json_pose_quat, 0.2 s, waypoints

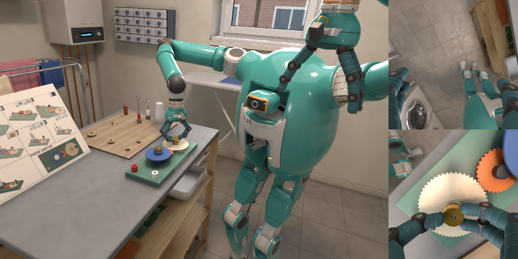R 336 -255 54, 2 3 -100, 97 -23 2, 20, tips 0 -20 128, 12 18 131, -12 16 130. L 395 278 405, 0 0 -100, 0 -100 0, 126, tips 0 75 145, 12 -74 147, -12 -74 147. Base. Camera 899 483 540, -61 -67 -42, -76 65 5
{"right": {"position": [0.336, -0.255, 0.054], "rotation": [0.005, -0.786, -0.619, -0.019], "gripper": 0.020, "thumb": [0.000, -0.020, 0.128], "index": [0.012, 0.018, 0.131], "middle": [-0.012, 0.016, 0.130]}, "left": {"position": [0.395, 0.278, 0.405], "rotation": [0.001, 1.000, 0.000, 0.001], "gripper": 0.126, "thumb": [0.000, 0.075, 0.145], "index": [0.012, -0.074, 0.147], "middle": [-0.012, -0.074, 0.147]}, "base": [0.000, 0.000, 0.000]}

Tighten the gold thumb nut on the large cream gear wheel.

{"right": {"position": [0.335, -0.250, 0.054], "rotation": [0.017, -0.973, -0.230, -0.014], "gripper": 0.005, "thumb": [0.000, -0.016, 0.127], "index": [0.012, 0.012, 0.128], "middle": [-0.012, 0.012, 0.128]}, "left": {"position": [0.396, 0.279, 0.405], "rotation": [0.000, 1.000, 0.001, 0.000]}}
